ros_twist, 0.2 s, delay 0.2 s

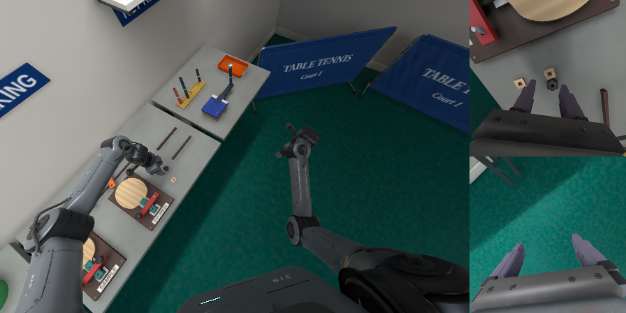R 472 -355 95, 17 9 -98, 37 -93 -2, 94. L 542 311 66, 0 0 -100, 97 26 0, 47. Base. Camera 214 -14 863, 35 -9 -93, -24 -97 0

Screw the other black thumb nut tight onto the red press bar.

right_twist: {linear: {x: 0.000, y: 0.000, z: 0.000}, angular: {x: 0.00, y: 0.00, z: 0.00}}
right_gripper: {position: 0.094}
left_twist: {linear: {x: 0.018, y: -0.011, z: -0.026}, angular: {x: 0.03, y: 0.00, z: 0.12}}
left_gripper: {position: 0.047}
cmd_vel: {linear: {x: 0.000, y: 0.000}, angular: {z: 0.00}}
